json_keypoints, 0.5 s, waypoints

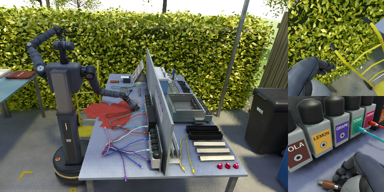R 108 -706 14, 36 -50 -78, -83 -56 -2, 10, tips 15 29 124, 16 64 125, 6 43 74, -10 40 66, -22 39 59. L 530 144 589, 0 0 -100, -100 0 0, 96, tips 15 12 123, 21 -106 124, 4 -106 125, -13 -107 122, -28 -104 102. Base. Camera -1713 -628 1081, 89 -7 -45, -6 -100 4
{"right": {"points": [64.3, -645.5, 108.2, 120.0, -697.6, 14.4, 95.1, -714.3, 13.7], "thumb": [15.1, 28.7, 124.2], "index": [15.6, 64.0, 125.2], "middle": [6.3, 43.3, 73.8], "ring": [-9.7, 40.4, 65.7], "little": [-21.5, 39.3, 59.3]}, "left": {"points": [530.2, 144.0, 709.0, 472.1, 143.9, 589.1, 588.1, 143.9, 589.0], "thumb": [15.1, 12.0, 123.1], "index": [21.1, -105.6, 124.2], "middle": [4.0, -106.2, 125.3], "ring": [-12.5, -106.9, 121.5], "little": [-28.1, -104.4, 102.2]}, "base": [0.0, 0.0, 0.000]}

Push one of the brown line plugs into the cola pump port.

{"right": {"points": [65.4, -645.4, 106.8, 117.2, -699.3, 12.3, 97.8, -712.1, 11.8], "thumb": [15.3, 33.4, 124.2], "index": [15.7, 59.6, 125.1], "middle": [6.2, 43.2, 73.8], "ring": [-9.7, 40.4, 65.8], "little": [-21.4, 39.3, 59.4]}, "left": {"points": [529.7, 143.3, 709.0, 471.7, 143.2, 589.0, 587.7, 143.2, 589.0]}, "base": [1.0, 0.0, 0.000]}
